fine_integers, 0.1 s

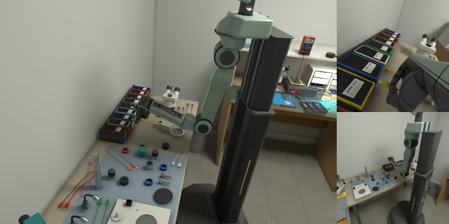R 496 -232 847, 27 -10 -96, -32 -95 1, 0, tips 23 45 129, 25 63 131, 8 54 76, -13 52 68. Base. Camera 472 1134 1745, -10 -85 -52, -99 8 6
49630,-23172,84657,30120,-4859,4412,0,2260,4530,12878,2502,6304,13096,845,5419,7612,-1342,5172,6796,0,0,0

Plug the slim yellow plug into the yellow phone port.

49858,-20635,83804,30274,-4576,4311,0,2360,5127,12586,2621,5708,12710,843,5421,7603,-1340,5176,6788,1,0,0
